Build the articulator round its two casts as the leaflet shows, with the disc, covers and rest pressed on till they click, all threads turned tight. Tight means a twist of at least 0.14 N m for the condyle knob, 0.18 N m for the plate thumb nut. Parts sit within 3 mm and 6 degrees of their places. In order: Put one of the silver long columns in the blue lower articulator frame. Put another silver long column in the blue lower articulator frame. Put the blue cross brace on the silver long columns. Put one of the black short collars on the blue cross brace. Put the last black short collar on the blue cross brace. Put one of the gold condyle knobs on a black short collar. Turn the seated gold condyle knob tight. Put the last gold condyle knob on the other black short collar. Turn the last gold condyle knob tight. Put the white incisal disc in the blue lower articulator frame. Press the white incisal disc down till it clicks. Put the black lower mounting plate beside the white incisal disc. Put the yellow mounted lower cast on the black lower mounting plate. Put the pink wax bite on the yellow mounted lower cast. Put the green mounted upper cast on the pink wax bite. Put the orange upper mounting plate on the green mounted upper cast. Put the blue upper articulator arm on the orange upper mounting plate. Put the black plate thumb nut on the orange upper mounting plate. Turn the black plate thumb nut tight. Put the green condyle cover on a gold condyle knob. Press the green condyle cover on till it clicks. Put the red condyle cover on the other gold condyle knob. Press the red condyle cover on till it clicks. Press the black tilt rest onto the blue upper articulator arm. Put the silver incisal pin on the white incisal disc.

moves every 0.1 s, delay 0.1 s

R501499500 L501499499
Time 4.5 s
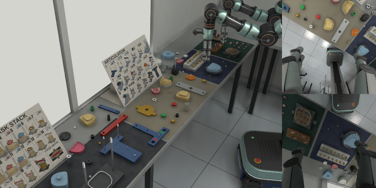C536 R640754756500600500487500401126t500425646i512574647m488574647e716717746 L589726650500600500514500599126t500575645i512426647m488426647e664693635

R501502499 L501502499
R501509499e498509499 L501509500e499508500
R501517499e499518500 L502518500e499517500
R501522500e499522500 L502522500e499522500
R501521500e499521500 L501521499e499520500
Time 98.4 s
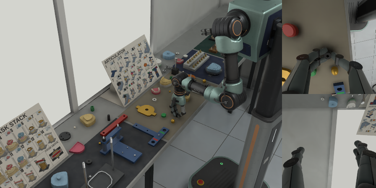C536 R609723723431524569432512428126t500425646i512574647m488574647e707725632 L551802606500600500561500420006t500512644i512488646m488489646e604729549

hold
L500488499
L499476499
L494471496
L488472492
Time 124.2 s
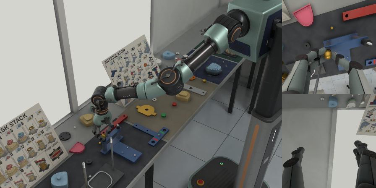C536 R609723723431525569432512428126t500425646i512574647m488574647e707725632 L455777538501600500591499542010t500513645i512485646m488488646e530694531

L502498500500556500500t500484493i500513495m500511495
L502498500501556500500
L502498500501555500500t500484492i500514494m500513494
L502498500500556500500t500481491i500516494m500515494
L502498500500556500500t500479490i500517493m500516493
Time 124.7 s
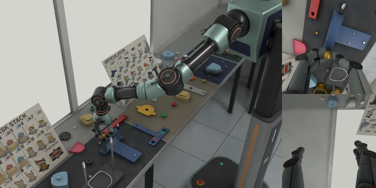C536 R608723723431525569432512428126t500425646i512574647m488574647e708725632 L454777538500600500583500445010t500513645i512485646m488488646e530694531

L502498500500556500500t500478488i500518492m500517492
L502498501500556500500t500479489
L502498501500557500500
L502498501500555500500
L502498501500554500500
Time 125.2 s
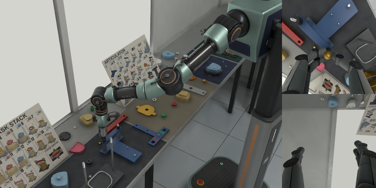C536 R608723723431525569432512428126t500425646i512574647m488574647e708725632 L454777538500600500496500400009t500513645i512485646m488488646e530694531

L503498501500555499500
L503498501500556499500
L503498501500555500500
L503498500500555500500
L503498500500553500500t500483492i500513495m500512495
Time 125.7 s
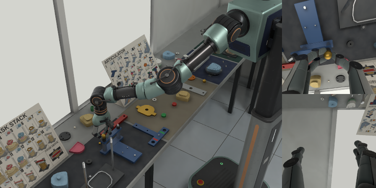C536 R608723723431525569432512428126t500425646i512574647m488574647e708724632 L453777538500600500413500450009t500513645i512486646m488488646e529694533

L503498500500545500500t500494498i500505499m500504499
L503497500500532500500t500501500i500499500m500499500
L503498499500510500500t500502500i500498500m500498500
L503498499500489500500t500502500i500497500m500496500
L502498498499468500500t500503499i500496500m500496500
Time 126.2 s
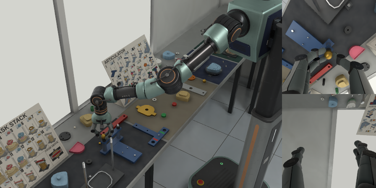C536 R609723723431525569432512428126t500425646i512574647m488574647e708724632 L454777539500600501401500487015t500517646i512483646m488486646e529694533

L502498498499453500500t500506499i500495500m500493500
L502499499500446500500i500497500
L502499499500446500500t500503500i500498500
L502498500500445500500
L502498500500445500500
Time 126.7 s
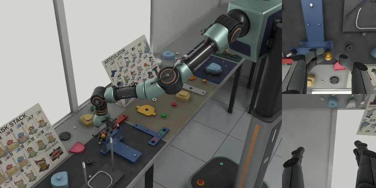C536 R609723723431525569432512428126t500425646i512574647m488574647e707725632 L454777538501600500452500412026t500523645i512479647m488479646e529694532

L503498499500445500500
L503499500500444500500
L503499500500444500500
L503499501500445500500
L502498501500445500500
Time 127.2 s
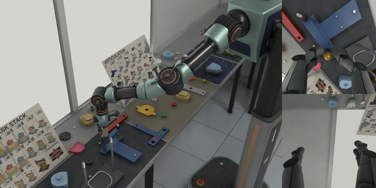C536 R609723723431525569432512428126t500425646i512574647m488574647e707725632 L455777538500600500550500413026t500523645i512479647m488479646e530694531

L502498501500445500500
L502498501500445500500
L502499501500445500500
L502499501500444500500
L502499501500446500500
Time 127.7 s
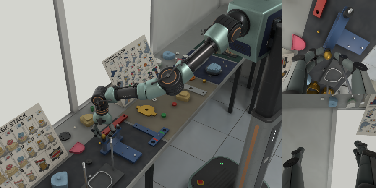C536 R609723723431525569432512428126t500425646i512574647m488574647e707725632 L455777538500600500600500497026t500523645i512479647m488479646e530694531

L501498501499445500500
L501498501499445500500
L501499501500444500500
L500499501500444500500
L500498501500445500500
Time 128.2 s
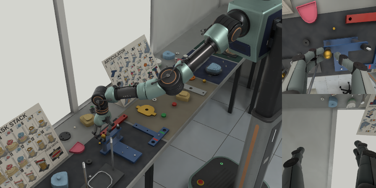C536 R609723723431525569432512428126t500425646i512574647m488574647e707725632 L455777539501600500555500584026t500523645i512479647m488479646e530694532

L500498500500447500500t500496500i500504500m500504500
L501498499500456500500i500505500
L501499500500468501500t500496500i500505500m500505500
L501499500500482501500t500496500i500505500m500505500
L501498500t500496500i500505500m500505500
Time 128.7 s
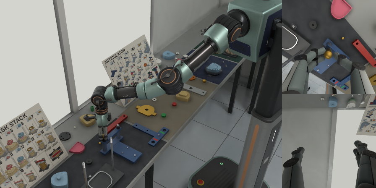C536 R609723723431525569432512428126t500425646i512574647m488574647e707725632 L454777539500600500489500599017t500518645i512484647m488484646e530694532

Lt500496500i500499500m500505500
Lt500501500i500499500m500505500
L502499500500502500500t500496499i500505499m500502499
L502499500500507500500t500488495i500512496m500508496
L502499500500515500500t500483492i500515494m500512494
